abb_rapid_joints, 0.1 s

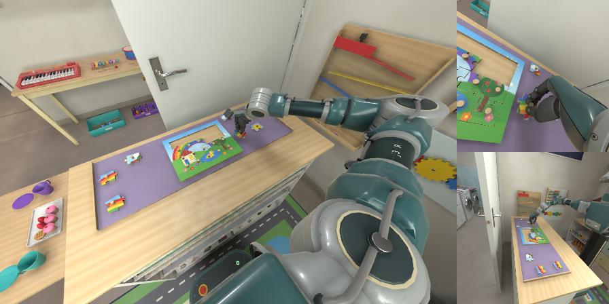R joints 88 80 -99 113 56 -57 56, 515 -353 63, -2 1 -100, 98 -21 -2, 4, tips 15 36 125, 24 53 126, 7 57 125, -10 41 61, -22 40 56. Torso joints 619. Base. Camera 116 -45 537, 53 -32 -78, -53 -85 0
MoveAbsJ [88.2,80.4,-98.7,112.7,55.9,-57.1,56.1], vmax, fine, tool0;
g_MoveTo 3.6;
Set_thumb [15.4,36.0,124.7];
Set_index [23.9,52.7,126.1];
Set_middle [6.6,56.6,124.9];
Set_ring [-9.5,40.6,61.1];
Set_little [-21.5,40.0,55.6];
Set_torso [618.6];
Set_base [0.0,0.0,0.0];

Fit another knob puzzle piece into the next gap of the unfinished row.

MoveAbsJ [87.6,79.0,-98.0,109.2,66.1,-49.0,35.5], vmax, fine, tool0;
g_MoveTo 0.0;
Set_thumb [15.2,41.5,123.0];
Set_index [23.2,50.3,125.3];
Set_middle [6.5,53.9,123.8];
Set_ring [-9.6,40.3,61.8];
Set_little [-21.3,40.1,55.6];
Set_base [0.0,-0.1,0.0];
